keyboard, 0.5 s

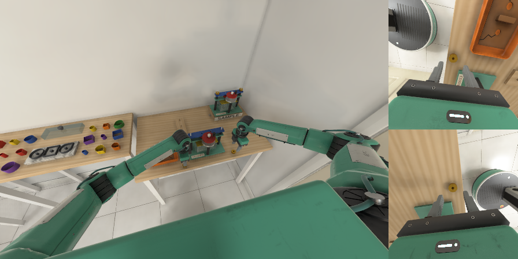R 272 706 477, 0 100 -1, 26 -1 -97, 50. L -62 706 377, 0 100 -1, -25 1 97, 50. Base. Camera 1586, 0 75 66, 100 0 0

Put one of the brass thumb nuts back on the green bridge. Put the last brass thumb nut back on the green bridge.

R> f44 w1 L> f43 s1
